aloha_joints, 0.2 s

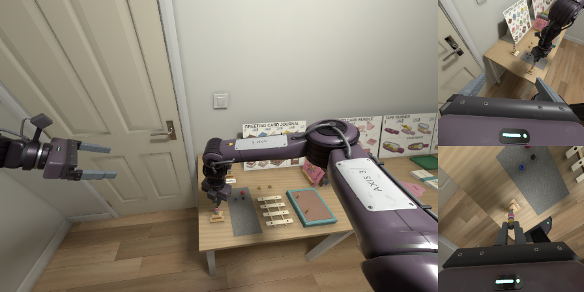R joints 95 18 -111 90 -71 4 18, 477 -48 150, 0 0 -100, -58 -81 0, 13. L joints 53 86 -34 110 -63 32 -115, 497 278 418, 39 -68 -62, -88 -47 -5, 110. Torso joints 810. Base. Camera 141 -9 733, 77 -11 -63, -14 -99 0
[0.932, 1.504, -0.586, 1.928, -1.092, 0.552, -2.015, 1.00, 1.651, 0.307, -1.929, 1.574, -1.232, 0.077, 0.316, 0.12, 0.810, 0.000, 0.000, 0.000]

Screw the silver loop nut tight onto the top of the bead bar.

[0.925, 1.510, -0.589, 1.933, -1.080, 0.553, -2.014, 1.00, 1.646, 0.305, -1.929, 1.573, -1.235, 0.073, 0.766, 0.00, 0.813, 0.000, 0.000, 0.000]
